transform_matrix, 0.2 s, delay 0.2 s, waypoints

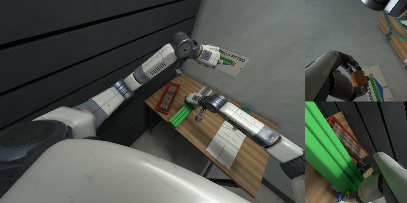R 575 -69 138, 39 -15 -91, 35 94 0, 50, tips 21 11 127, 24 76 127, 3 75 125, -10 40 66, -22 39 60. L 651 -61 406, 81 -19 -56, 20 98 -4, 33, tips 20 -25 126, 26 -73 126, 3 -72 124, -10 -40 66, -22 -39 60. Base. Camera 117 28 708, 54 22 -81, 37 -93 0
right matrix: -0.851 0.354 0.387 0.575 0.321 0.935 -0.151 -0.069 -0.415 -0.004 -0.910 0.138; gripper: 0.050; thumb: 0.021 0.011 0.127; index: 0.024 0.076 0.127; middle: 0.003 0.075 0.125; ring: -0.010 0.040 0.066; little: -0.022 0.039 0.060
left matrix: -0.553 0.201 0.809 0.651 0.082 0.979 -0.187 -0.061 -0.829 -0.037 -0.558 0.406; gripper: 0.033; thumb: 0.020 -0.025 0.126; index: 0.026 -0.073 0.126; middle: 0.003 -0.072 0.124; ring: -0.010 -0.040 0.066; little: -0.022 -0.039 0.060
base: 0.000 0.000 0.000

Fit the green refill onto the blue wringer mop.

right matrix: -0.847 0.365 0.386 0.666 0.333 0.931 -0.149 -0.107 -0.413 0.002 -0.911 0.138; gripper: 0.035; thumb: 0.022 0.051 0.119; index: 0.023 0.057 0.123; middle: 0.004 0.059 0.120; little: -0.021 0.039 0.059
left matrix: -0.556 0.202 0.806 0.652 0.088 0.979 -0.184 -0.061 -0.826 -0.031 -0.562 0.406; gripper: 0.019; thumb: 0.023 -0.072 0.104; index: 0.022 -0.050 0.119; middle: 0.004 -0.052 0.116; ring: -0.010 -0.040 0.067; little: -0.021 -0.039 0.060
